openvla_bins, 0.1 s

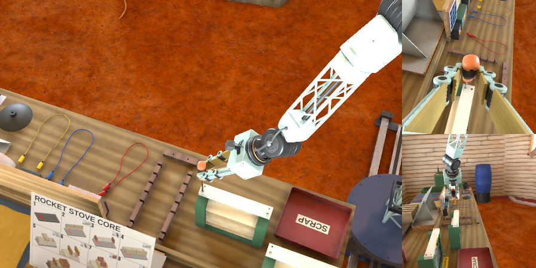R 18 119 1648, -61 28 74, 26 -81 53, 30. Base. Camera 1822, 0 -55 -84

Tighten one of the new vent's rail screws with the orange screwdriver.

128 128 128 126 133 124 30 128 128 128
